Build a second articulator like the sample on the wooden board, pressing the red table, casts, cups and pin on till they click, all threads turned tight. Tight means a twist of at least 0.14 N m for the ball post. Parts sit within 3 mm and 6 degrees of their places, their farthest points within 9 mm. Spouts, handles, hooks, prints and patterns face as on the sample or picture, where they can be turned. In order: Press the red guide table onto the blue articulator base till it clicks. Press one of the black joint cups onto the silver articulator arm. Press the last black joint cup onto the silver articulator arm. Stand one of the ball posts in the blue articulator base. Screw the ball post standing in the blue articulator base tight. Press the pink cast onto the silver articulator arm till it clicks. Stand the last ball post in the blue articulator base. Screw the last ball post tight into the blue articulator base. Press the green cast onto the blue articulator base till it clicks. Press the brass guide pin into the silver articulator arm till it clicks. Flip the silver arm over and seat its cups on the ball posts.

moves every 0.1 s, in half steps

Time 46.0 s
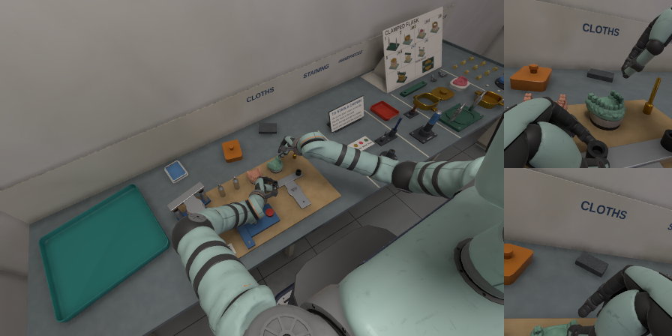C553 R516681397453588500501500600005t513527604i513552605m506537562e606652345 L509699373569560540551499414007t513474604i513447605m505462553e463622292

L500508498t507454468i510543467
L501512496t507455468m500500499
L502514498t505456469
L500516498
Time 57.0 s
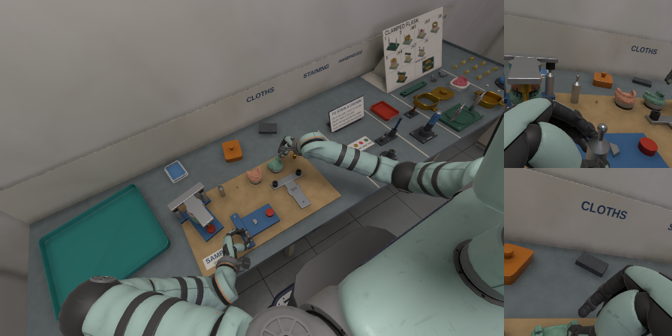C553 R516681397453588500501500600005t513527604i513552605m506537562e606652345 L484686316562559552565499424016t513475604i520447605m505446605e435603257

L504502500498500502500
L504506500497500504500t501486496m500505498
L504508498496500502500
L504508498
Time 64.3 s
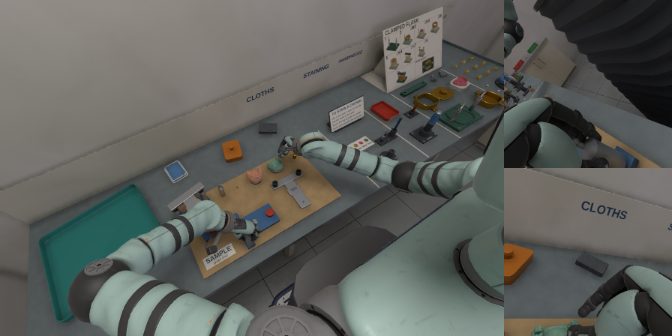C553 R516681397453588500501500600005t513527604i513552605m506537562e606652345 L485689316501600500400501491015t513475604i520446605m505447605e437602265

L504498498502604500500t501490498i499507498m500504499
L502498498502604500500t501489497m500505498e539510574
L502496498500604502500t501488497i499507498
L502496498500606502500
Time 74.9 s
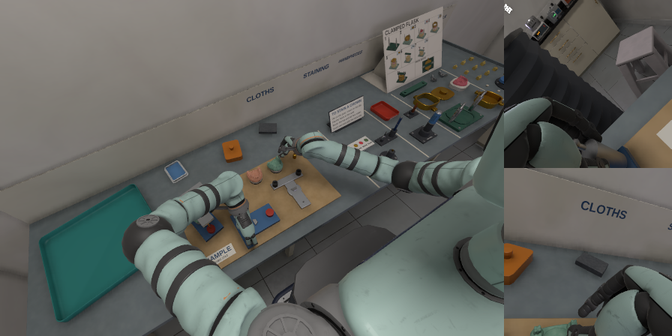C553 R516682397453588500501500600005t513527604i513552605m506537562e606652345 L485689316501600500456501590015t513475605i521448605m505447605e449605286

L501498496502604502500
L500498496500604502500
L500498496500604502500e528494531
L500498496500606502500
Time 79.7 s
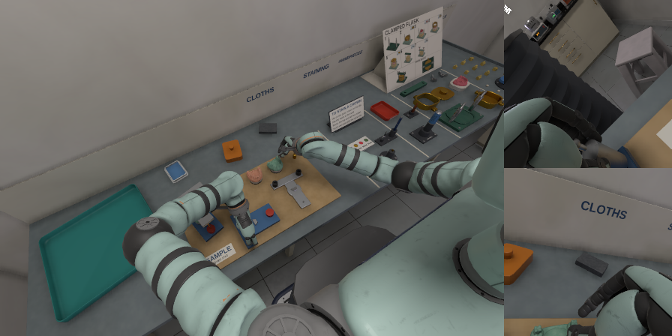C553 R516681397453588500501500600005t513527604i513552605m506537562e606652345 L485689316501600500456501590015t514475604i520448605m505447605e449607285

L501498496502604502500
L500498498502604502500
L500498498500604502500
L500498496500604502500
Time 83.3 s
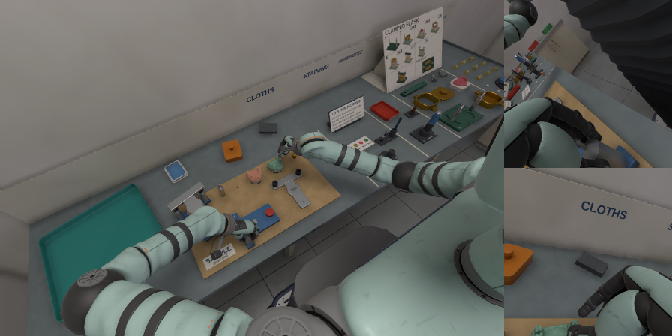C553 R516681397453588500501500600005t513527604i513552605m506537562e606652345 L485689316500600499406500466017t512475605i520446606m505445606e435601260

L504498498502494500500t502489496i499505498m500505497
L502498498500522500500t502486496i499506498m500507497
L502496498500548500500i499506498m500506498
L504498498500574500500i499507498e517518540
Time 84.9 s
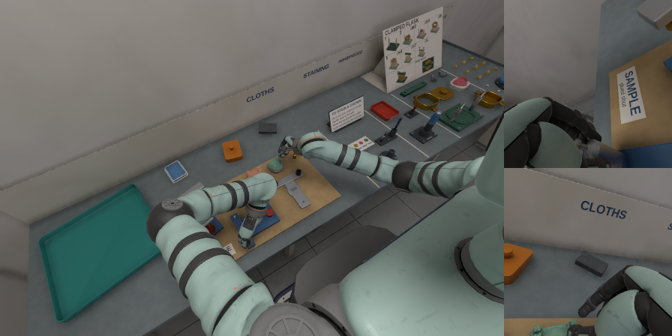C553 R516682397453588500501500600005t513527604i513552605m506537562e606652345 L486689316501600500552500585015t514475605i520447605m505448605e456607293

L498498496502604502500
L500498498502604502500
L500498498500600500500t500490497i499504499m500503499
L500498498500580500500t500497499i500501499m500501499
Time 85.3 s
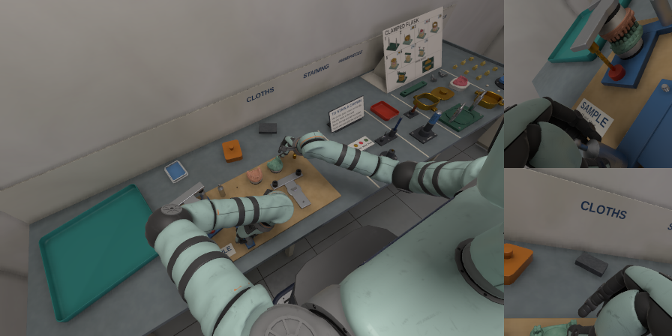C553 R516681397453588500501500600005t513527604i513552605m506537562e606652345 L486689316500600500595500532015t514475605i520447605m505447605e454609291

L500498498502558500500t500501500i500499500m500499500
L500498498502532500500t500501500i500499500m500499500
Lt500502500i500498500m500498500
Lt500502500i500497500m500497500
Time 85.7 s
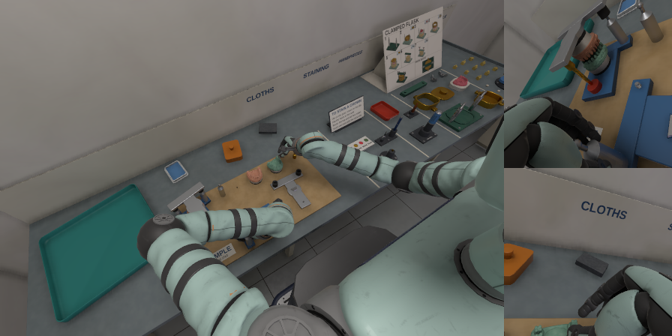C553 R516681397453588500501500600005t513527604i513552605m506537562e606652345 L485689316500600500600500495019t514477605i520446605m505446605e452610287

Lt500503500m500497500
L502496498500496500500t500502500m500497500
L500496496500478500500t499501500
L500498498500458500500t499500500
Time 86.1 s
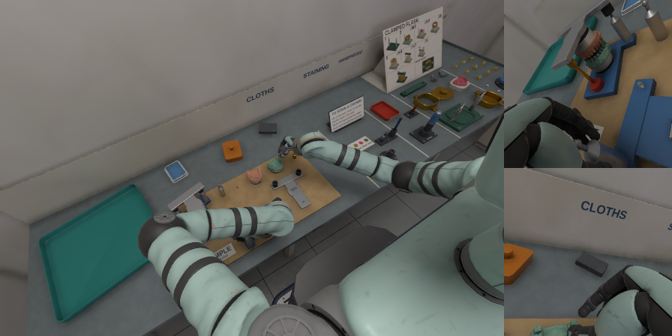C553 R516681397453588500501500600005t513527604i513552605m506537562e606652345 L485689316500600500600500502024t514480605i520443605m505443605e452610288

L502498500500432500500
L502498500500412500500
L502496500498406500500
L502496498498404500500
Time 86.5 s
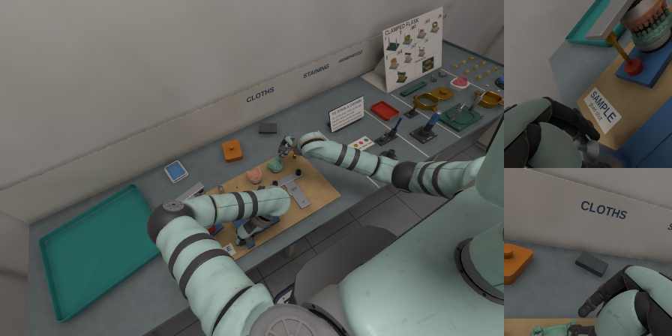C553 R516682397453588500501500600005t513527604i513552605m506537562e606652345 L485690316500600500580500560024t513480605i520443605m505442605e456607294

L502496498500404500500
L500496496500404500500
L500498496500404500500
L500498498500404500500
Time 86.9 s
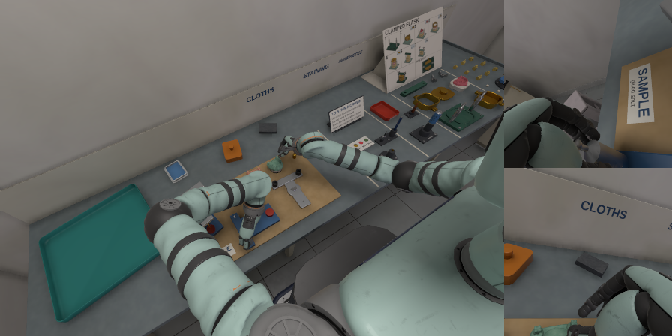C553 R516681397453588500501500600005t513527604i513552605m506537562e606652345 L486689316500600500518500598024t513480605i520443605m505442605e455606293

L500496498500406500500
L500496498500406500500
L500498498500404498500
L500498498500404498500
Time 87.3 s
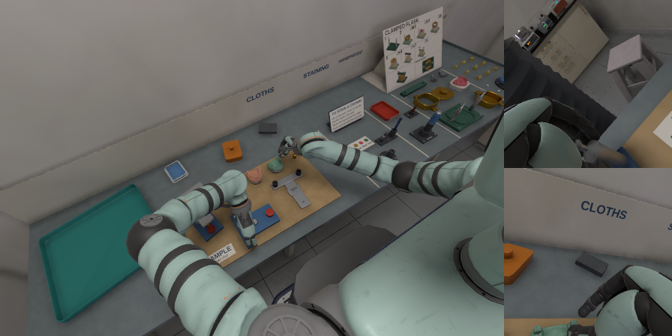C553 R516682397453588500501500600005t513527604i513552605m506537562e606652345 L486689316500600500447501585024t513480605i520443605m505442605e448607284

L500498496500404500500
L501498496500404500500t500496500i500502500m500503500e462494436
L502498498502406500500t500494500i500504500m500505500
L502496498502408500500t500494500
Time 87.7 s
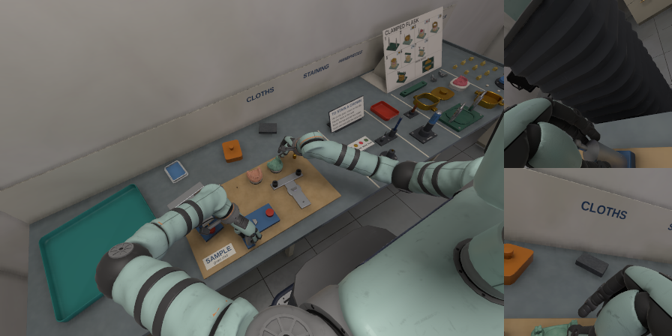C553 R516681397453588500501500600005t513527604i513552605m506537562e606651345 L485689316500600499404500526020t513477605i520444605m505444605e440606270

L501496496500426500500t500494500i500504500m500505500
L501498496500448500500t500498499i499500500m500501499
L502498498502472500500t501493498i499502499m500504498
L502498498502494500500t502489496i499504498m500506497
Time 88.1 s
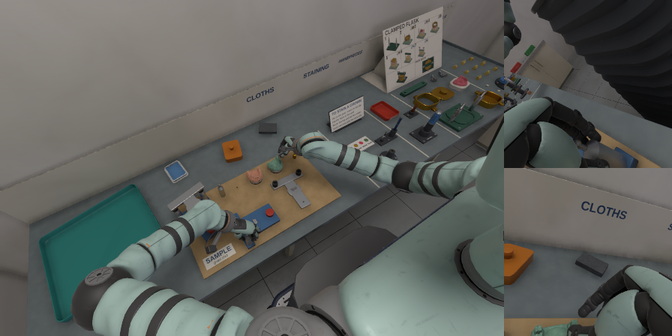C553 R516681397453588500501500600005t513527604i513552605m506537562e606651345 L485689316500600499401500484017t512475605i520445605m506445605e436605261

L502498498500520500500t502487496i499506498m499507497e504498516
L502498498500544500500
L504498500500570500500
L504496498502588500500
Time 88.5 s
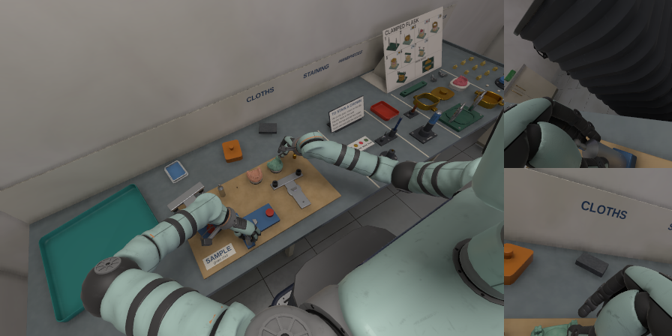C553 R516682397453588500501500600005t513527604i513552605m506537562e606652345 L485689316501600500400501507015t513474604i520446605m505446605e438606267

L504496498502596500500e535506570
L504498498500598502500
L504498498500598502500
L504496498500598500500
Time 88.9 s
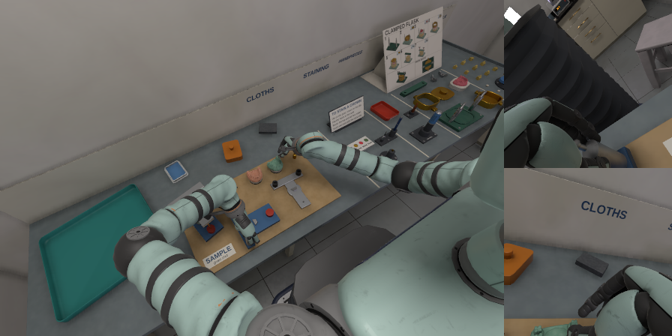C553 R516682397453588500501500600005t513527604i513552605m506537562e606652345 L485689316501600500437500577015t514474604i520447605m504447605e446607281

L501498496500598500500e541496555
L501498496500598502500t499488496
L501498496500598502500
L501498496500598502500
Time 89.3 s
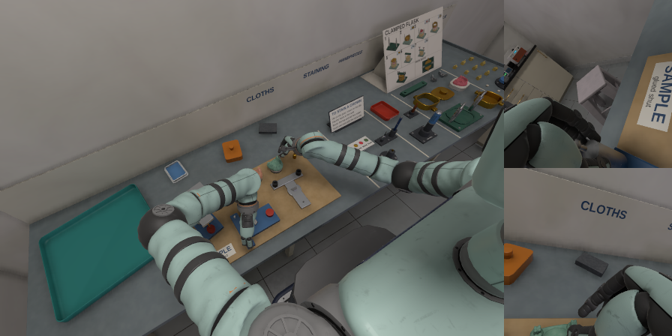C553 R516682397453588500501500600005t513527604i513552605m506537562e606652345 L485689316501600500506500600015t514475604i520447605m504447604e454606291

L501496496500598500500
L501498496502598500500t498487496m501504499
L500498496502598500500
L501498496500598500500t494488496i500504499
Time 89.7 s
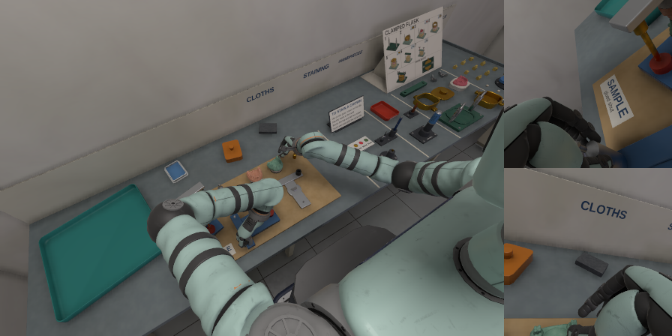C553 R516682397453588500501500600005t513527604i513552605m506537562e606652345 L485689316501600500572499569014t518474604i519448604m505447605e456607293

L501498496500598500500
L501498494502596500500t493492498i500502500m500504499
L503498492502578500500t497498500i499500500m500502500
L503496492502556500500t499502500i500498500m500499500
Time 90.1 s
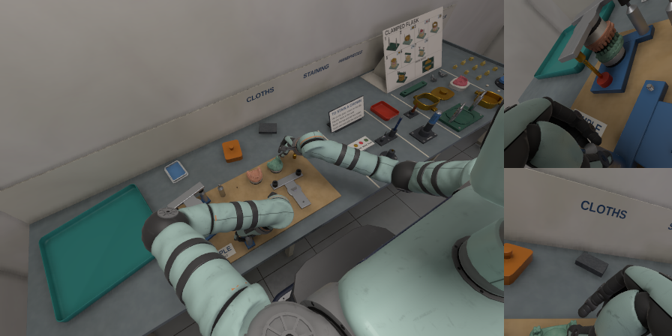C553 R516682397453588500501500600005t513527604i513552605m506537562e606652345 L485689317501600500600499509011t520471604i520449604m505447605e453610289

L503498492500530500500t498504500i500497500
L503498492500510500500t497505500i500497500m500498499
Li500497500m500498499
Lt498502500m500498500
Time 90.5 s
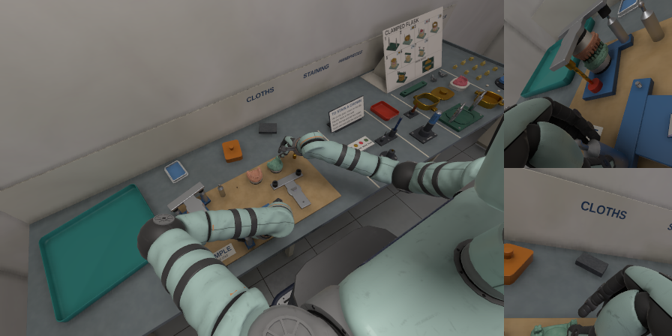C553 R516681397453588500501500600005t513527604i513552605m506537562e606652345 L486689316500600499600500496018t519476604i520445605m505445605e452610287

hold
hold
Li500501500
L500496500
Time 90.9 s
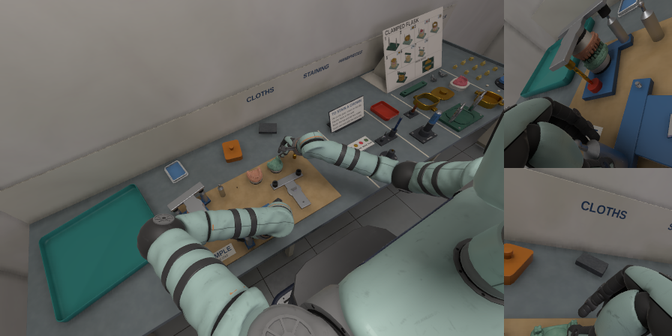C553 R516681397453588500501500600005t513527604i513552605m506537562e606652345 L485690316501600500600499496021t518478604i520445604m505444605e452610287

hold
hold
hold
L500498498504502500500t500501500i500499500m500498500
L500498496510504497500
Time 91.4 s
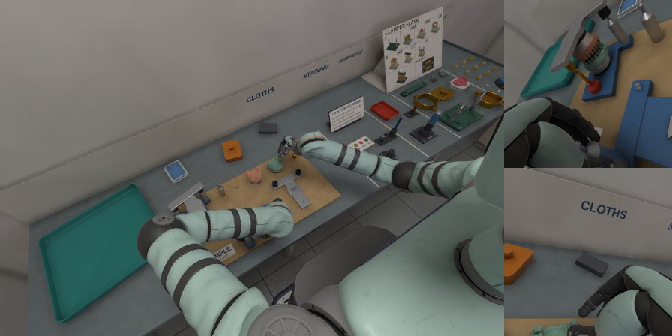C553 R516682397453588500501500600005t513527604i513552605m506537562e606652345 L485689316501600501600499495021t518478604i520445604m505443605e451610287

L501500494518506496500
L499500494523506493500t499501500i500499500
L499500494527508491500t497502500i500498500m500499500
L499500494531510490500t496502500i500497501
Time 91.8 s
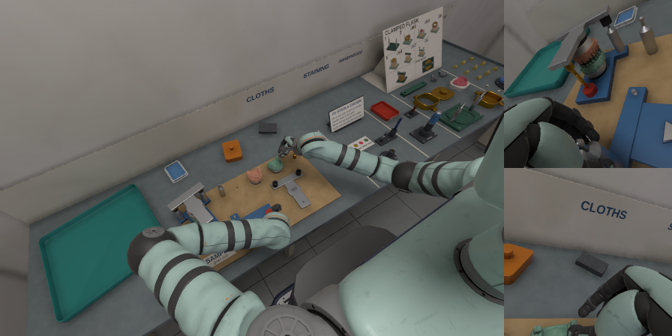C553 R516681397453588500501500600005t513527604i513552605m506537562e606652345 L485690316506598517599496490024t517479604i520444604m505442605e447612280

L499500494533510492500
L499500494533510492500
L499500494533510490500t498500500
L499500494533510490500
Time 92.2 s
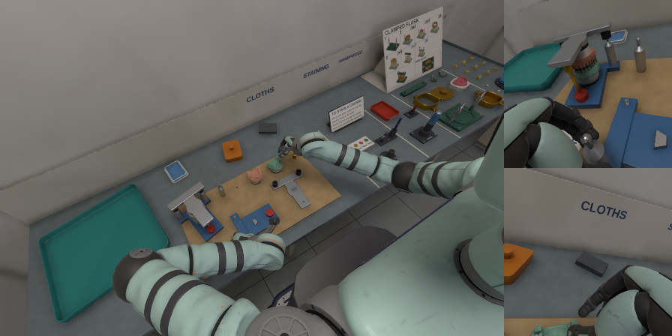C553 R516681397453588500501500600005t513527604i513552605m506537562e606652345 L485690316515590540598493480027t514480604i520441605m505441605e443614271

L499502494533510490500
L499502494533510490500
L500502496533510490500
L500502496533510492500
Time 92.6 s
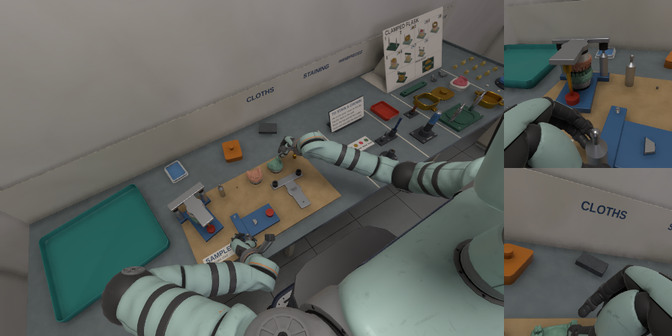C553 R516681397453588500501500600005t513527604i513552605m506537562e606652345 L485691316525577559595491471026t513480604i520441605m505441605e440616263

L500500496533510492500
L500502496533508490500
L500502498533510490500
L500502496533510490500
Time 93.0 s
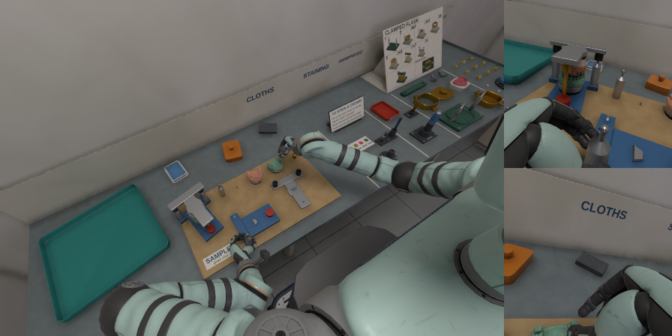C553 R516681397453588500501500600005t513527604i513552605m506537562e606652345 L485691316534558574592493462026t513480604i520441605m505441605e440619258

L500502496533510490500
L500502498533510490500
L502502498529510492500
L502502498525508493500
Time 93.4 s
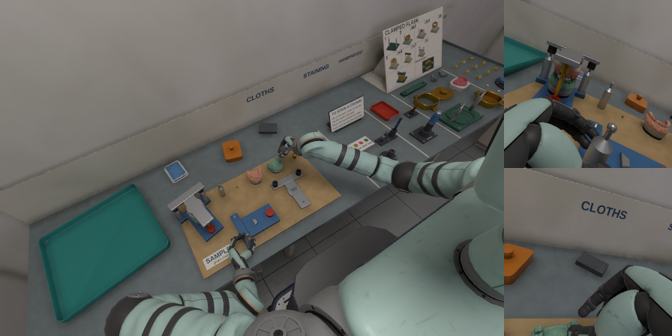C553 R516681397453588500501500600005t513527604i513552605m506537562e606652345 L485692315544536582589497454026t513480604i520441605m505441605e441624254

L500500498519506494500
L500498498512504497500
L502498500506500499500
hold
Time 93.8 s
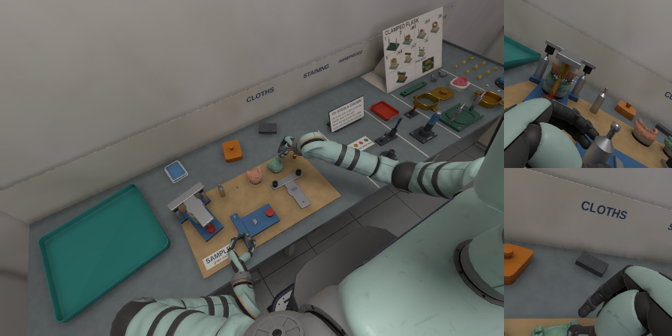C553 R516681397453588500501500600005t513527604i513552605m506537562e606652345 L485692315547526584587500451026t513480604i520441605m505441605e443627253

L504496498500500500500
L502496498
Lt500498500i500503500m500502500
L502496500t500496500i500505500m500505500
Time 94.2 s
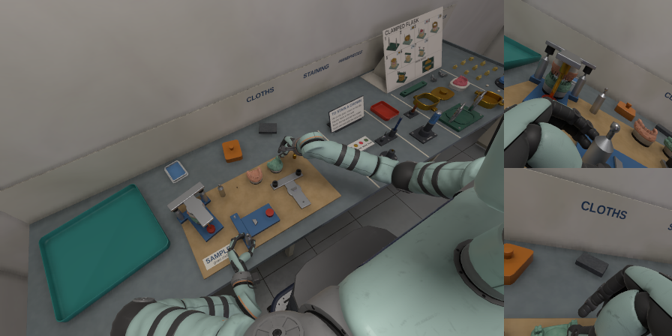C553 R516681397453588500501500600005t513527604i513552605m506537562e606652345 L485692315547526584587499451025t513479604i520442605m505442605e442627253

hold
Lt500497500i500505500m500505500
Lt500502500i500505500m500505500
L502498498t501495499i500503499m500503499
Lt502481494i499509497m499508496
L502498500500504500500t504468487i498514494m499513493
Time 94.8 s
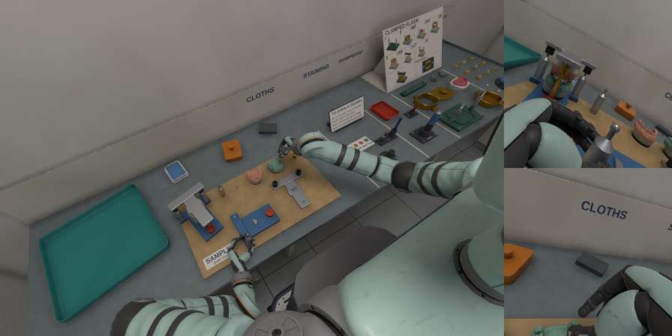C553 R516681397453588500501500600005t513527604i513552605m506537562e606652345 L485692315547526584587499451018t513477604i520447605m505447605e442626253

L502498500500510500500t504466484i497516493m499515492
L500498500500518500500i497517493m499516492
L498498500500526500500
L496498502500530500500i498518493e492474513
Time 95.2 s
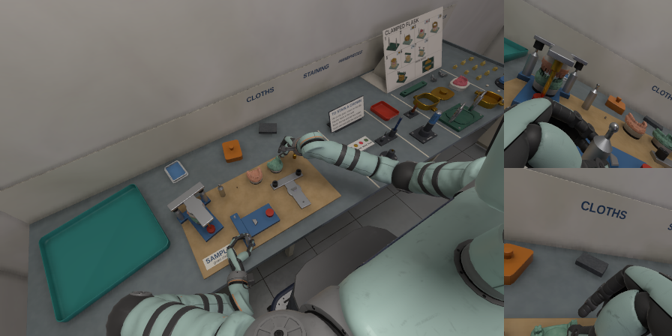C553 R516681397453588500501500600005t513527604i513552605m506537562e606652345 L485692316556526579582500443015t513475604i519448605m504447604e441623255

L498498502500532500500t504467484e491476507
L498498502500534500500e493478505
L498498502500534500500e493480505
L500498502500534500500i499516494m502514495e495484507
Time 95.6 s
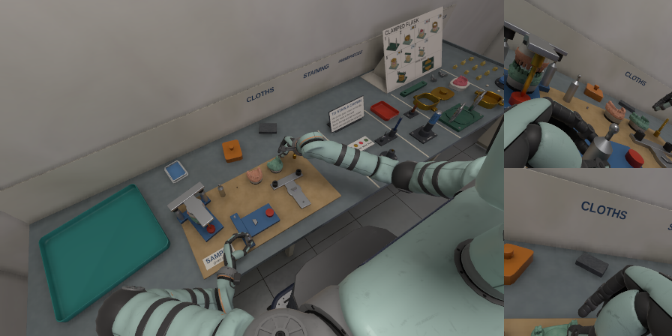C553 R516681397453588500501500600005t513527604i513552605m506537562e606651345 L485692316575525561563500422015t513477604i518449605m503449603e439618256

L500498502500534500500e495484507
L500498500498532500500e497488508
L502496502498528500500t502465483m499513495e499492510
L502496502500522500500
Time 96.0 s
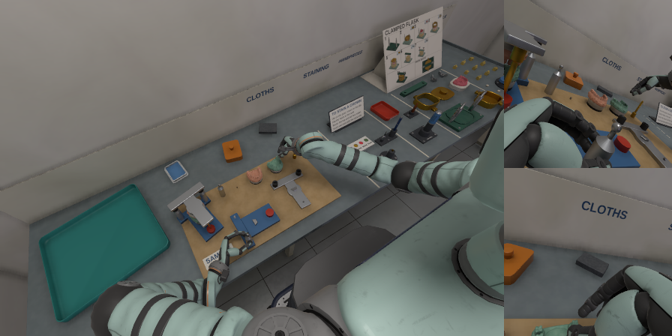C553 R516682397453588500501500600005t513527604i513552605m506537562e606652345 L484692316587526542543499410015t514477604i520449605m506449604e439616258

L504496500500514500500t501472488i497512495m498510496e500500504
L504494500500508500500t500490498i499504499m500503499
Lt500501500i500499500m501500500
Li501499500m501499500
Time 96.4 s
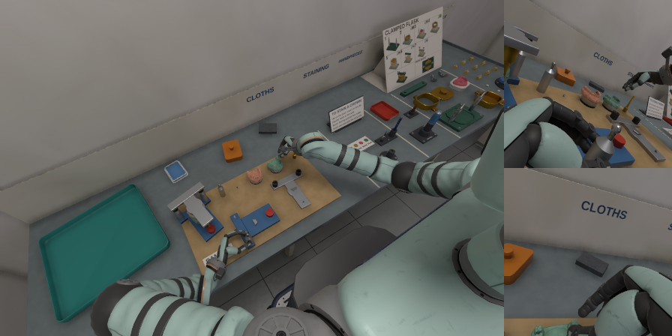C553 R516682397453588500501500600005t513527604i513552605m506537562e606652345 L484692316590526536538499407017t514478605i520448605m506448604e438615258

L506496497t501501500i501498500m501498500
L506496497500496500500t501502500i500498500m501498500
L506496497500490500500t500505499i500495500m501495500
L506498497500480500500t499503500i499495500m500494501
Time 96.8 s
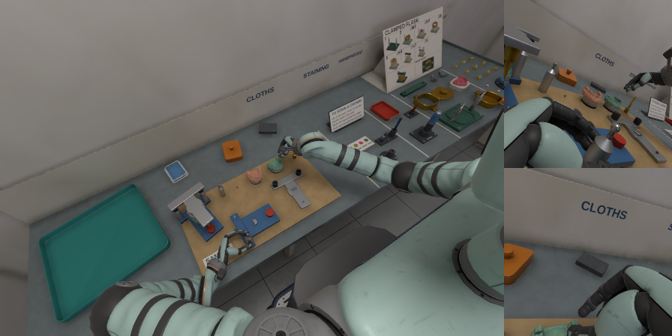C553 R516681397453588500501500600005t513527604i513552605m506537562e606652345 L484692316588526539540499409023t514480605i521444605m507445604e438616257

L503498496500470500500t499501500m499493501
L503496494502466500500t499499500m499498501
L503496494502464500500m499500500
L505498495500464500500t499499500
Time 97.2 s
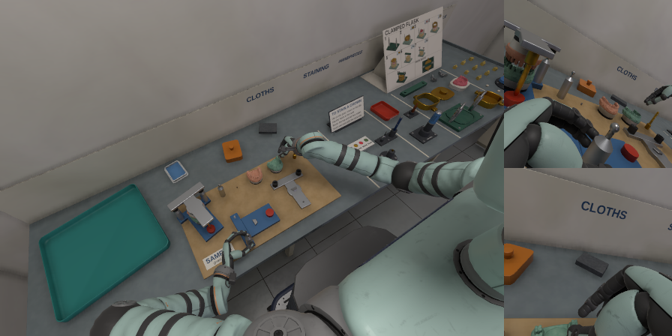C553 R516681397453588500501500600005t513527604i513552605m506537562e606652345 L484692316578525557559500419029t513481605i520441605m506440605e439620249

L505498495500468502500
L504498498500478502500
L502496498500486500500
hold
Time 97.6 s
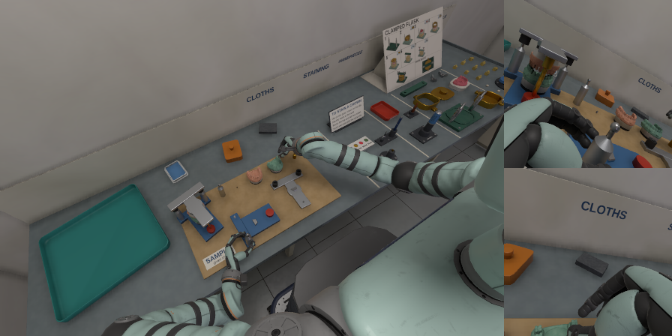C553 R516681397453588500501500600005t513527604i513552605m506537562e606652345 L484692315564526572575500434028t513481605i520440605m506440605e440624245

hold
hold
hold
L504498500
L506498499
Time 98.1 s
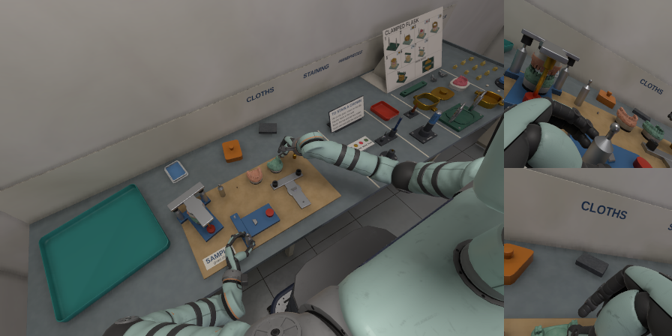C553 R516681397453588500501500600005t513527604i513552605m506537562e606652345 L485692315564526573575500434028t513481605i520440605m506440605e440624245

hold
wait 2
L500496500t500495500i500505500m500504500
hold
Lt500495500m500504500
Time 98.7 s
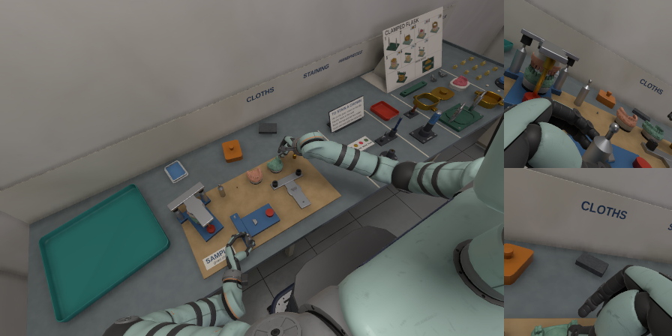C553 R516681397453588500501500600005t513527604i513552605m506537562e606652345 L485692316564526573575500434022t513478605i520444605m506443605e440624245

Lt500501500i500505500m500504500
L500498500t500501500i500505500m500504500
Li500501500m500505500
L502498500500502500500t501485496i499505498m499504498
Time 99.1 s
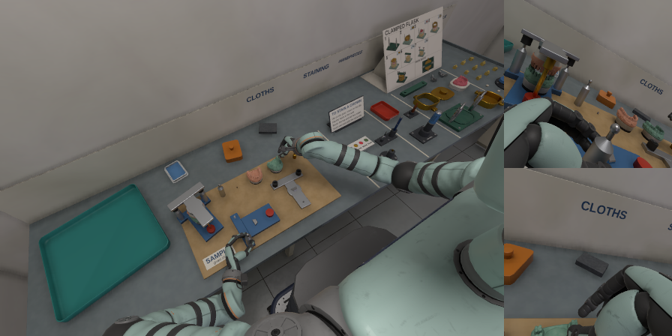C553 R516681397453588500501500600005t513527604i513552605m506537562e606652345 L484692316564526573575500434020t513479605i520447606m506447605e440624245

L502498500500508500500t503471490i498510496m499509496
L502498500500516500500t504463482i498516493m499514492
L500498500500520500500t504465483
L498498502500526500500t504465483i498517493m499516492
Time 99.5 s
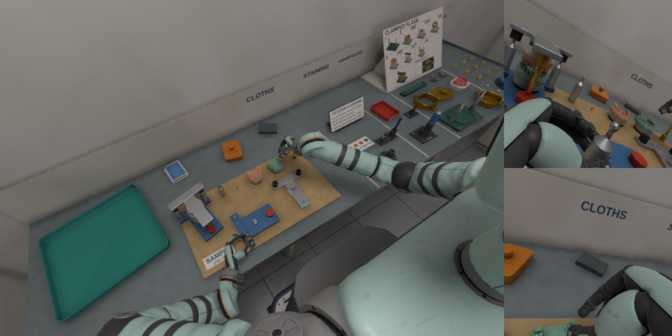C553 R516681397453588500501500600005t513527604i513552605m506537562e606652345 L485692316570526567569499428016t513475604i520447605m506447604e439622247

L499496504500530500500
L498496502500530500500m498515494
L498496502500528502500e498478534
L500496502500528502500
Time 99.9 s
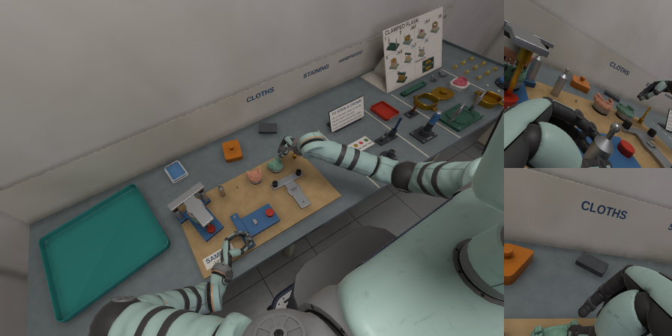C553 R516681397453588500501500600005t513527604i513552605m506537562e606652345 L484692316583526549551500414015t514477605i522449604m504449603e438618253

L500498500500526500500i496515494m500512495
L500498498500518500500
L500498496500512500500
hold
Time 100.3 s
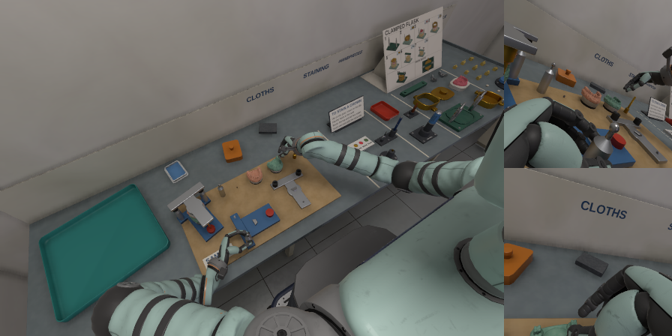C553 R516682397453588500501500600005t513527604i513552605m506537562e606652345 L485692317589526537538500408015t514477605i521450604m504449602e439616257

hold
L500496496t501471488i497511496m501508498
L500494496t500490497i499504499m500503499
Lt500501500i500499500m500499500
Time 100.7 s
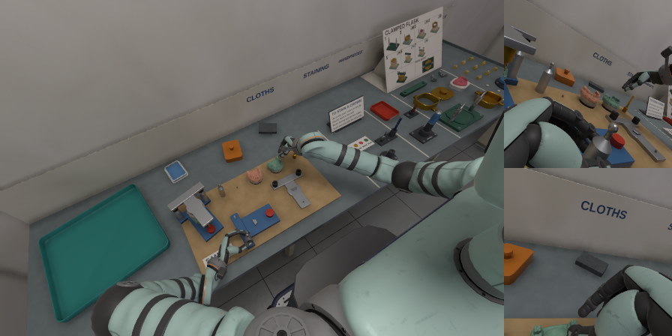C553 R516682397453588500501500600005t513527604i513552605m506537562e606652345 L485692316589526536538500407016t514477605i520449605m504448603e438616257

L500494496i501499500
L500492496t501502500i501498500m500499500
L500492496t501502500i500498500m500499500
L491492493t500506499i500495500m500495500
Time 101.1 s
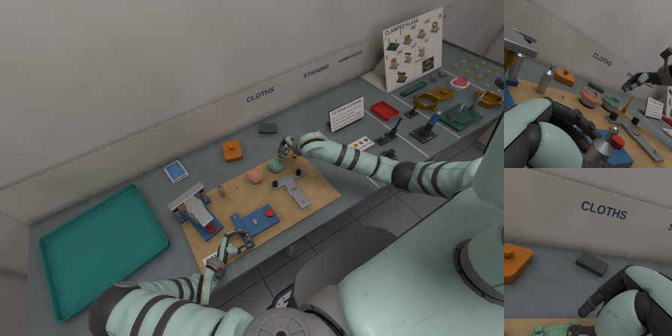C553 R516681397453588500501500600005t513527604i513552605m506537562e606652345 L484691316590526536537500407021t515480605i521446605m504446603e438615257

L481488490t499507499i500490500m500489501
L469478490t499504499i499491500m501490501
L465462492t499500500i499496501m501495502e484468472
L478434505498498502500t499504500i499494500m501493501
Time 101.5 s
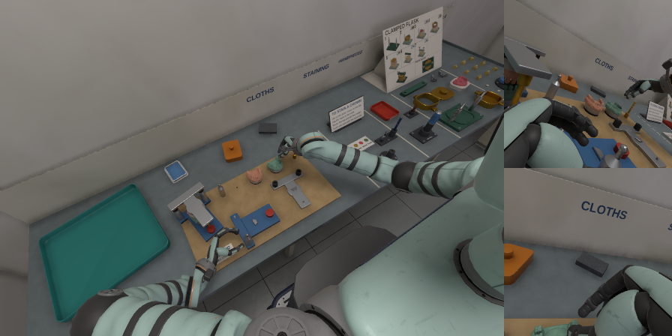C553 R516681397453588500501500600005t513527604i513552605m506537562e606652345 L477685314589526536538499407035t514485604i520437605m504437605e436610253

L494410521497496504500t499509500i500490500m501489501
L507406539497494506500t499515500i500485500m501484500
L511416557495492509500t500514500i500486500m501486500
L514442579494488513500t500510500m500492500
